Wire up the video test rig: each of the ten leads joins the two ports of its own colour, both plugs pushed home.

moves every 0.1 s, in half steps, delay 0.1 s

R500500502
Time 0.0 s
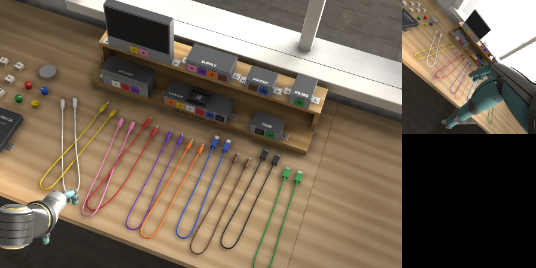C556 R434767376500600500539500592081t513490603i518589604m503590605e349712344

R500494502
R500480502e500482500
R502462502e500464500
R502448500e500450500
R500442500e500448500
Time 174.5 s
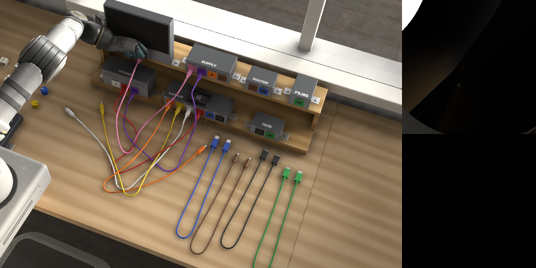C556 R468810526549587502582454467000t513530590i515547592m506537553e417743464

R499506526
hold
hold
hold
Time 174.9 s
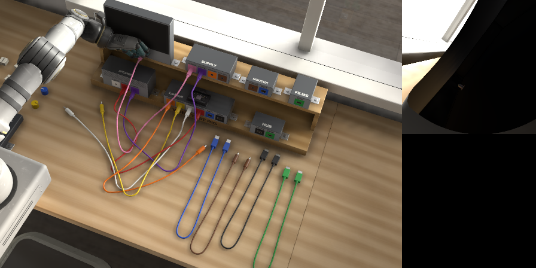C556 R468810527549587502582454466000t511531589i515547592m506537553e417745465

hold
R499502508t509527479i508473474
R500500498500500500500t507522485i506477481
R500500496t502508496i502490495
Rt499500500i500500501
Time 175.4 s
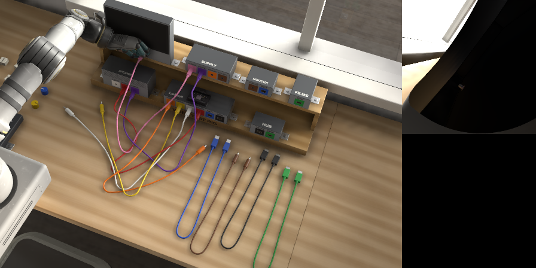C556 R468810527549587503582454466000t511531590i515547592m506537553e417744465

Rt499499500i500501500
Rt500498499i500501499
Rt500498499i500501499
Rt500494500i499506499m500500501
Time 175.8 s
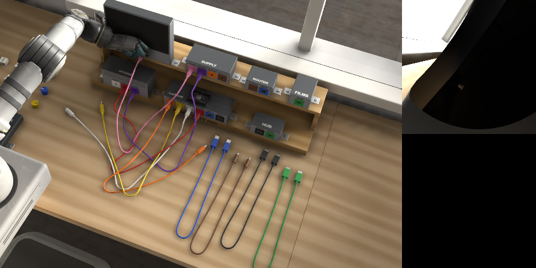C556 R468810527550587502582454466003t511528590i515550593m506537553e417743464

Rt502492501i499508499m500499505
Rt503495501m500498506
Ri500503500m500499506
R502496498i500500499m500500505
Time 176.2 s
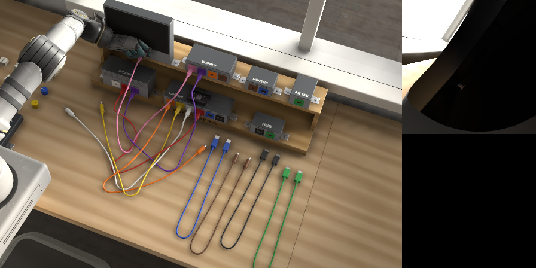C556 R468810527549587502582454466012t513522590i514558592m506536559e417743464

R497486490t501501500
R494474479i500499500
R486464463e511452471
R481458450e512442463
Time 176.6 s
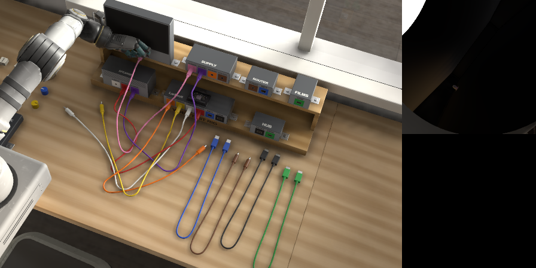C556 R467808525550587502582454466011t514522590i514557591m506536562e417740463

R478458442
R478462442
R481470450
R486478459
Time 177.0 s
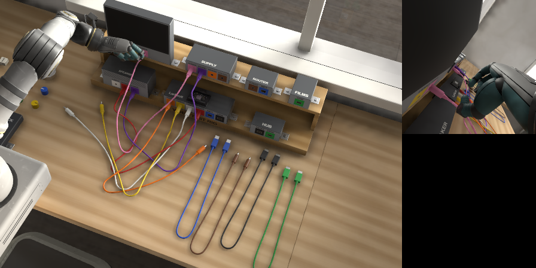C556 R463800515550587503582454466011t514522590i514556592m506536562e419730456

R492488477
R497494488
R500498498
hold
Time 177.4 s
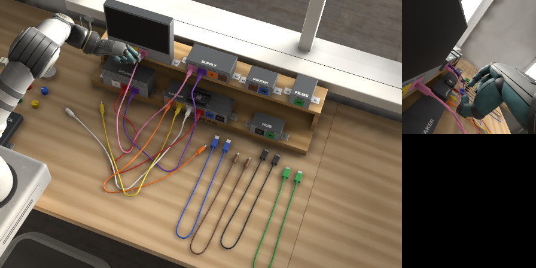C556 R462798510550587502582454466011t514522590i514556592m506536562e418724452

hold
R487504495503494506500
R473508487505486512500
R453516477508476521500
R441526470511466529500
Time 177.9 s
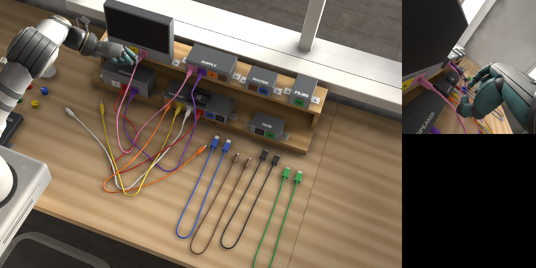C556 R457800509544590508587460471011t514522590i514556592m506536562e418720448

R434540464510460535500e501454432
R436554462508456539500
R444572461504454540500
R454586464502454538500
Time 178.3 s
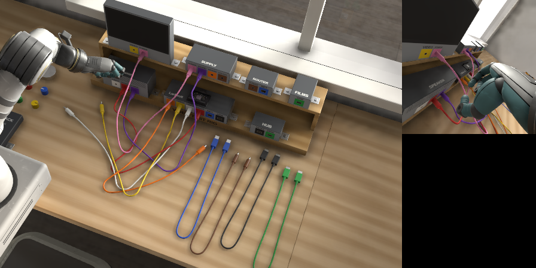C556 R446807504522595521597479491011t514522590i514556592m506536562e418715439

R465598471499460532500
R476598480498470524500
R485584489498482516500
R493564495
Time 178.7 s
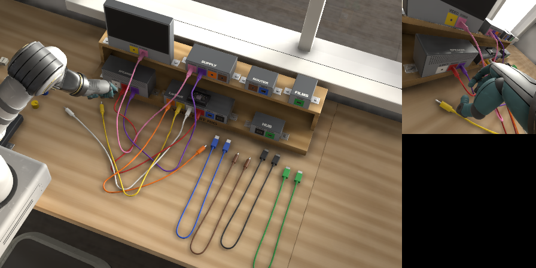C556 R439826499498597522599499515011t514522590i514556592m506536562e425719436

R498536498
hold
hold
hold
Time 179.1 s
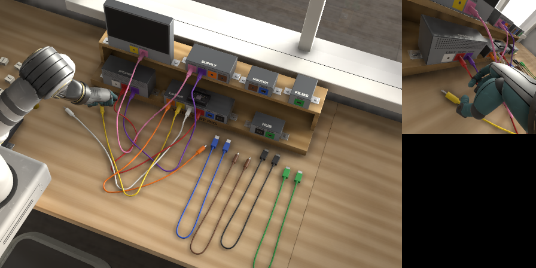C556 R439831498496597522599500516011t514522590i514556592m506536562e427723437

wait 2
R499516508
R496532517
R496546517500498500500e522548522
R497546512
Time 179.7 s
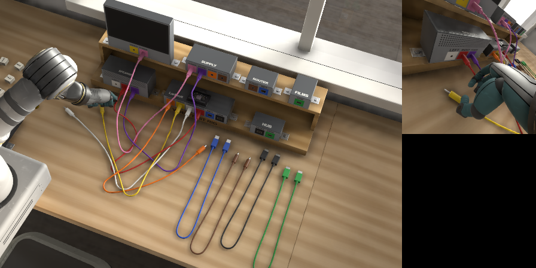C556 R438835500496597522599500516011t514522590i514556592m506536562e428725439

R499542506
R500532502
R498522500
hold
